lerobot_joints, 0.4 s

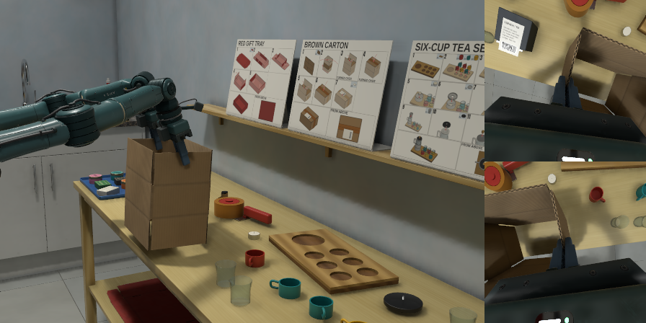R joints 102 -1 -87 41 -93 85 30, 645 -7 286, 30 6 -95, 22 -98 0, 3. L joints 98 31 -79 63 -102 99 44, 620 253 282, 21 8 -97, 24 -97 -3, 3. Torso joints 362. Base. Camera 286 -1507 616, 33 92 -21, 94 -33 1
{"right_j1.pos": 102.5, "right_j2.pos": -0.6, "right_j3.pos": -87.4, "right_j4.pos": 41.3, "right_j5.pos": -92.6, "right_j6.pos": 85.4, "right_j7.pos": 29.7, "right_grip.pos": 3, "left_j1.pos": 98.0, "left_j2.pos": 31.2, "left_j3.pos": -78.9, "left_j4.pos": 63.3, "left_j5.pos": -101.6, "left_j6.pos": 98.7, "left_j7.pos": 43.7, "left_grip.pos": 3, "t1.pos": 361.8, "forward.pos": 0.0, "left.pos": 0.0, "turn_left.pos": 0.0}

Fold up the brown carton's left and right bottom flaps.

{"right_j1.pos": 98.9, "right_j2.pos": 8.9, "right_j3.pos": -83.8, "right_j4.pos": 55.0, "right_j5.pos": -89.7, "right_j6.pos": 80.3, "right_j7.pos": 7.7, "right_grip.pos": 0, "left_j1.pos": 96.9, "left_j2.pos": 31.8, "left_j3.pos": -80.6, "left_j4.pos": 71.2, "left_j5.pos": -106.4, "left_j6.pos": 102.2, "left_j7.pos": 76.2, "left_grip.pos": 0, "t1.pos": 361.8, "forward.pos": 0.0, "left.pos": -0.1, "turn_left.pos": 0.0}
